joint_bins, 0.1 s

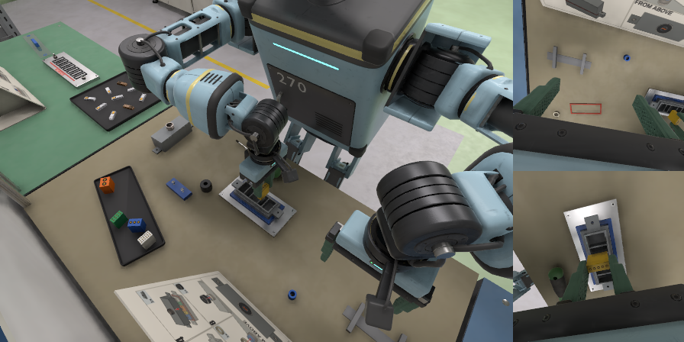R joints 111 6 -95 108 88 -86 13, 349 49 946, 1 0 -100, 100 0 1, 31. L joints 130 62 -98 110 101 -96 48, 451 327 1066, 0 0 -100, 0 -100 0, 110. Torso joints 448. Base. Camera 656 293 1504, -47 -41 -78, -65 76 -1

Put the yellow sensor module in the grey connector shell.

126 128 126 127 126 129 127 0 128 128 128 128 128 128 128 255 128 128 128 128
